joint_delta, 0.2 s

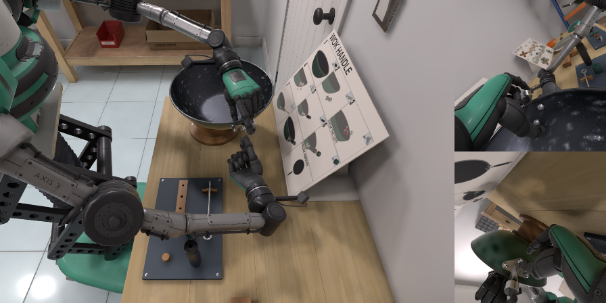R joints 41 28 -32 38 128 -93 73, 520 -165 95, 4 83 55, -7 55 -83, 6, tips 15 32 125, 15 64 126, 6 43 74, -10 40 66, -22 39 59. L joints 71 17 -80 72 121 -36 -60, 516 -149 148, 4 -46 -88, -9 88 -47, 55, tips 15 1 124, 15 -94 125, 6 -44 73, -10 -40 63, -22 -39 57. Torso joints 303. Base. Camera 341 -604 646, 17 60 -78, 96 -29 -1

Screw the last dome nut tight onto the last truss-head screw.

R500500500499500500500499t500500500i498500500m500500500r500500499l500500500 L499500501500501500498499t501499500i500501500m500500501r500500503l501500502 B500500500
